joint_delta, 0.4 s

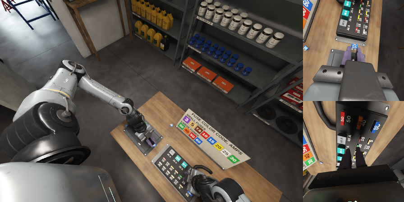R joints 75 29 -117 108 -49 -18 38, 337 -78 112, -3 20 -98, -83 -56 -9, 18. L joints 19 68 -72 117 -24 -4 31, 277 169 111, 13 -67 -73, -98 -21 3, 18. Torso joints 738. Base. Camera 196 55 894, 26 40 -88, 84 -55 0

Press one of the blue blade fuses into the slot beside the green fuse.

R486453479491692564120500 L501490502495510512483491 T499 B500500500
